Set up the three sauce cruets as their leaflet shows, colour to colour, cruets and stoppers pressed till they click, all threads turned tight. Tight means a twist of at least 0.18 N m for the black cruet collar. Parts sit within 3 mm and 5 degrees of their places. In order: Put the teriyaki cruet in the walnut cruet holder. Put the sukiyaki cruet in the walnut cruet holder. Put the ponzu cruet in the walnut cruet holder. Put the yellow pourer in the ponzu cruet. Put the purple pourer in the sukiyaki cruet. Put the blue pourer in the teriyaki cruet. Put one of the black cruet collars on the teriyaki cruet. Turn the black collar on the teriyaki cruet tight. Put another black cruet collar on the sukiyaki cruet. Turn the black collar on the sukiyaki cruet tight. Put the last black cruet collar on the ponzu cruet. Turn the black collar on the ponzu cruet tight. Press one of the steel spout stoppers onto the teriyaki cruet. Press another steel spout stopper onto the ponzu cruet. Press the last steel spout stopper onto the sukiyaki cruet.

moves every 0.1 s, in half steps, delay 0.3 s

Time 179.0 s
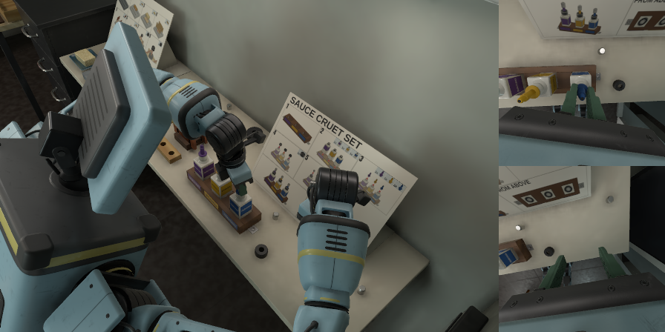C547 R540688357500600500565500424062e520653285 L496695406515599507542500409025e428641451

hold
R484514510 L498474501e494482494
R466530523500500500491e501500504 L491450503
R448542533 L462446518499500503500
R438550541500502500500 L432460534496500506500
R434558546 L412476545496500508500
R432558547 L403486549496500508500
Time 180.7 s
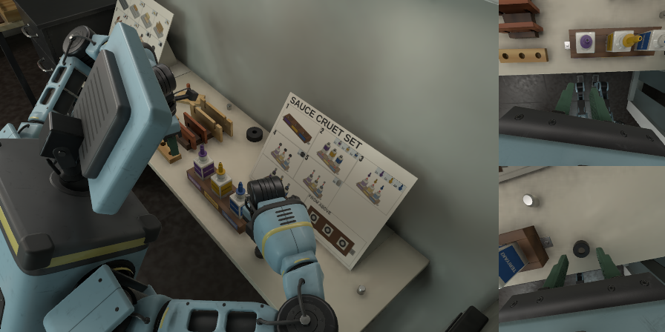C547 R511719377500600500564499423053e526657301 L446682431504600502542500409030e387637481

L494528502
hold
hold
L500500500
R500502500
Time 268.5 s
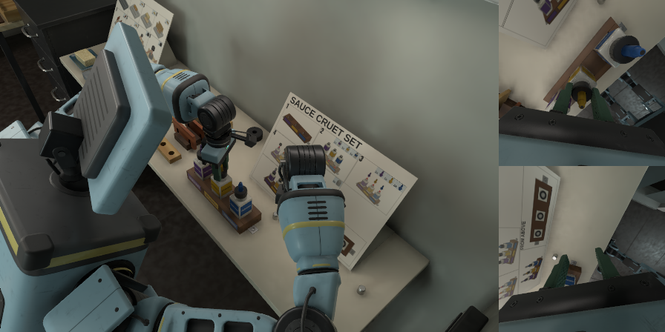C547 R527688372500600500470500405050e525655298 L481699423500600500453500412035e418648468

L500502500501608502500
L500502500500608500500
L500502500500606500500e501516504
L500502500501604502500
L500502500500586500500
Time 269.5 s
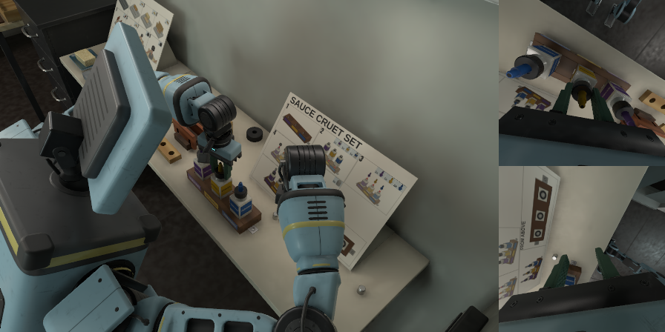C547 R527688372500600500470499405050e525655298 L481699423500600500420500560035e420656469

L497502499500504500515
hold
L500500500
hold
hold
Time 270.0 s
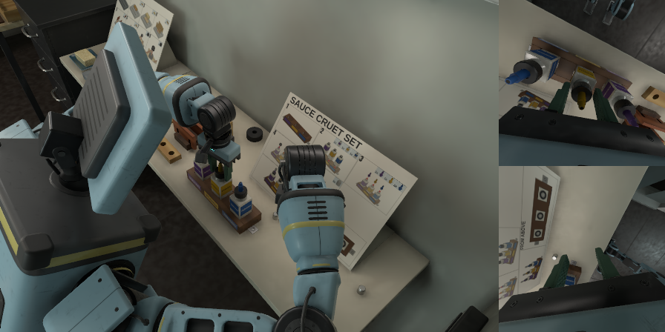C547 R527688372500600500470500405050e525655298 L481699423500600500423500563050e420657469

hold
R520510491500494500500 L500472500
R542522481502488499486 L500442500500498500500e499464490
R562534472502482499500 L498416501500496500500e497446484
R575542465500478500500 L492408501500490500500e490434482
R580546464500476500500 L482434504500478500500e477442493
R584546462500474500500 L474468509500468500500e470460506
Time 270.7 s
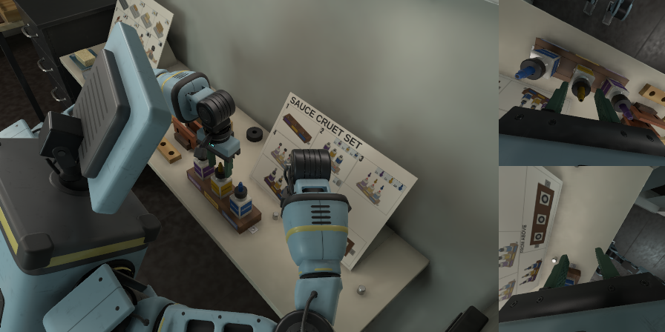C547 R532690370500600500474500403050e525657296 L481693423500600500423500563050e420653468

R585546464499474498500 L468494511500462500500
R585546464501476497500 L467502509500462500500
R582546463501476497500 L467506509500462500500
R580546464501476497500e504512499 L469506509500462500500
R566548471499480498500e501510502 L467506509498462501500
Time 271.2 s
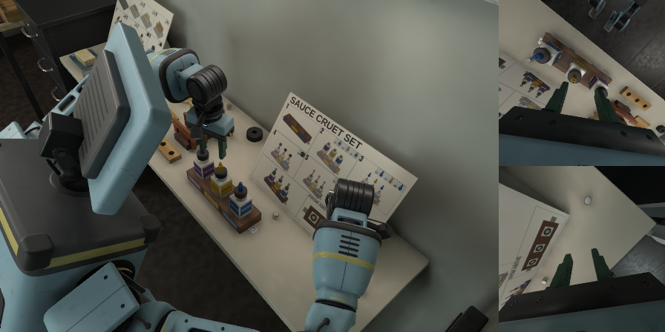C547 R553702360499600500497500400036e524663290 L475679424501600500410500544050e414641468

R548550481499486498500 L467506509499462503500
R526540491500492500500 L467506509501462502500
R509528497 L469504509500462500500
R500514500 L467504509500464500500e469490513
R498508501 L467506509500464500500e466488512
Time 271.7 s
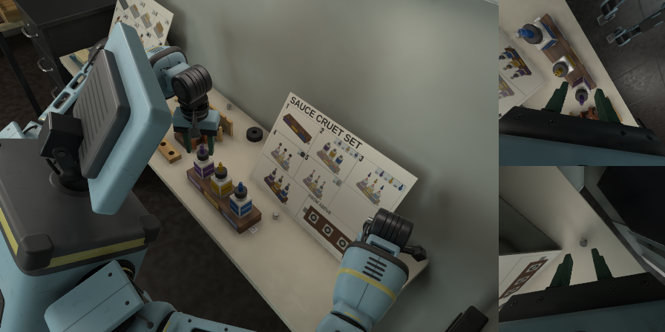C547 R572715351500600500516500401036e525668290 L467681427500600500401500510050e406640473

L467506509500462500500
L469506509498462501500e474506516
L469504509498464501500e476506515
L467506509500462500500
L467506509500462500500
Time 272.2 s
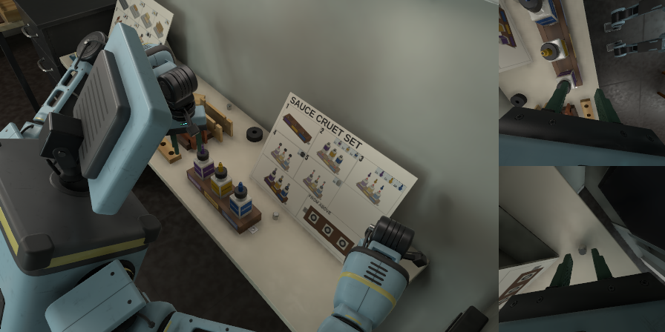C547 R573719351500600500517500401036e525669290 L458683430500600500403501475050e398638477

L467506507501462502500
L469504509501464502500
L469506509500464500500
L467506509500462500500
L467504509500462500500e464492506
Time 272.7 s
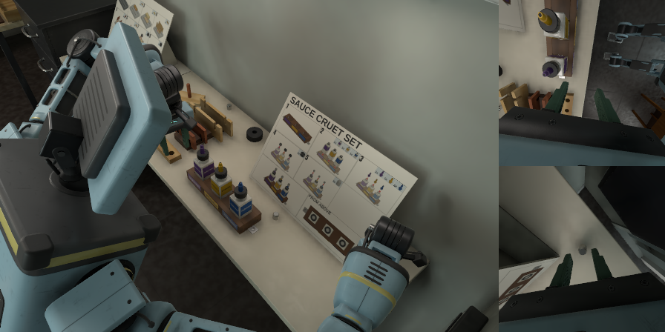C547 R573719351500600500517500401036e525669290 L449684432500600500418500442050e390639481

L469504509500462500500e463490504
L469506509500462500500
L469506509498464501500
L469504509498466501500
L475504507500472500500e477510508
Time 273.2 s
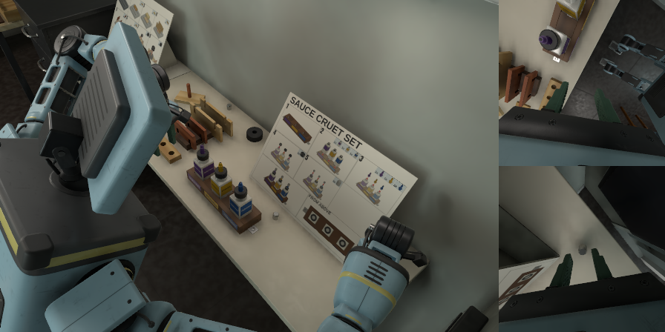C547 R573719351500600500517500401036e525669290 L441685435500600500444501417050e381637483

L484504503501480502500
L492502503
L498500501500498500500
hold
hold
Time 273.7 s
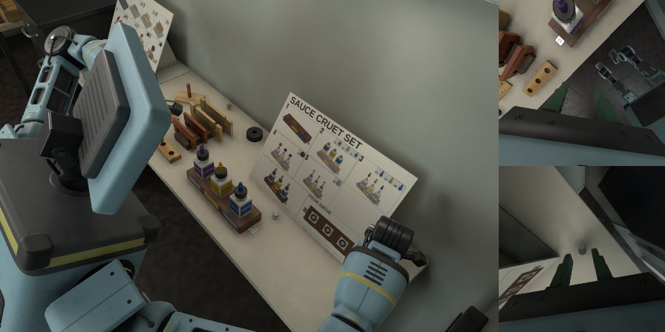C547 R573719351500600500517500401036e525669290 L434687436500600500469500405050e374639485

R500516500 L500500500
R501534497
R501538497
R499530498
R498518501
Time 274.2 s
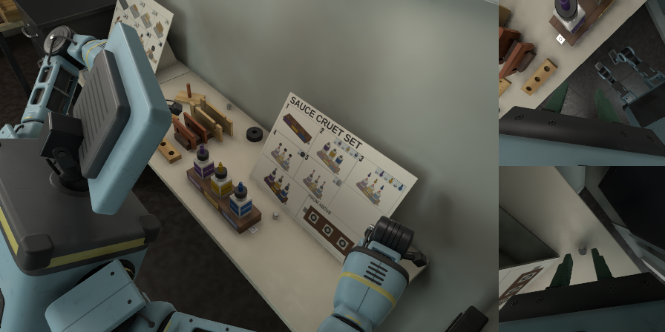C547 R573720351500600500517500401036e525670290 L433687437500600500470500405050e373639485

R500506500
hold
R500500500500500500471
hold
hold
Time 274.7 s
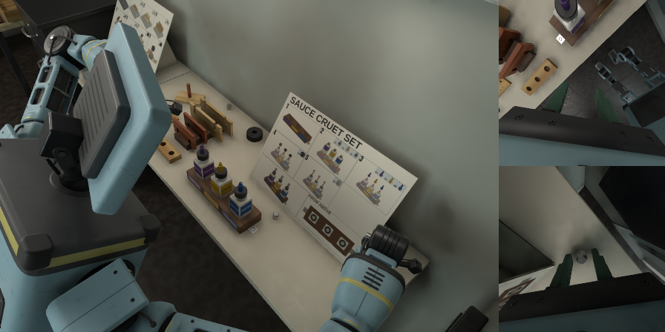C547 R573727351500600500517500401036e525672290 L433687437500600500470500405050e373639485

hold
hold
hold
R500472500
R496444501
R476428517500494500500
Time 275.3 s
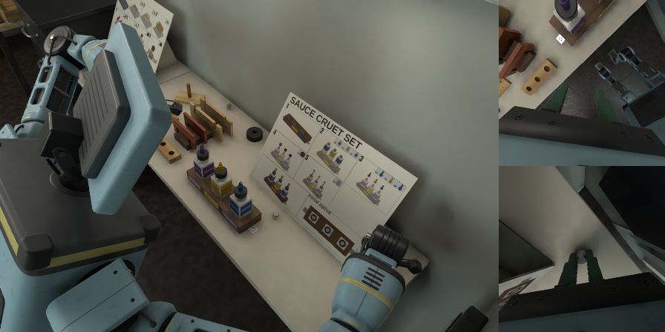C547 R573727351500600500517500401018e525672290 L433687437500600500470500405050e373639485

R452428534500490500500
R434440546500486500500e501472508
R421454553500486500500
R416462557498484501500
R417462559498484501500
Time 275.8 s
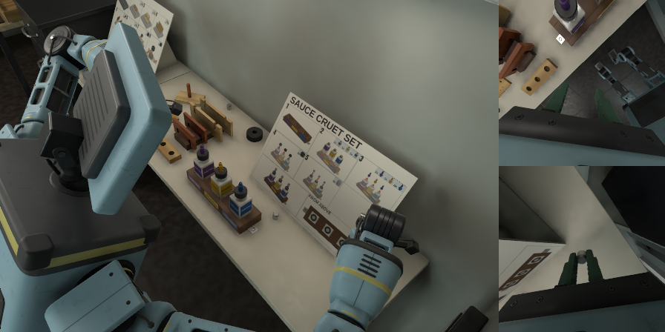C547 R566711356500600500522500402018e525668290 L433687437500600500470500405050e373639485

R417460561501484502500
R415460559501484502500e504476541
R417462559500484500500e502470548
R417460559500484500500
R417460559501484502500
